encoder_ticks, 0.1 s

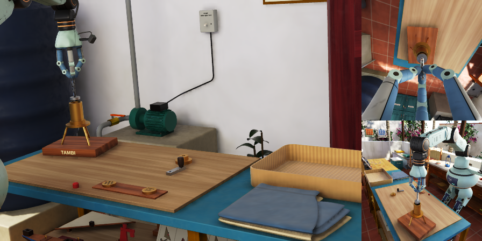R joints -21 56 40 -3 77 -144, 624 245 962, 0 -1 -100, -97 24 0, 3, tips 0 -9 146, 10 5 146, -7 5 145. Torso joints 274. Base. Camera -817 -1232 1244, 79 57 -23, 57 -82 -8
1805,2683,2501,2009,2929,405,3,0,-9,146,10,5,146,-7,5,145,274,0,0,2048

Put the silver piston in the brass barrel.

1804,2676,2517,2007,2915,446,2,0,6,137,-11,-4,133,9,-7,133,274,0,0,2048
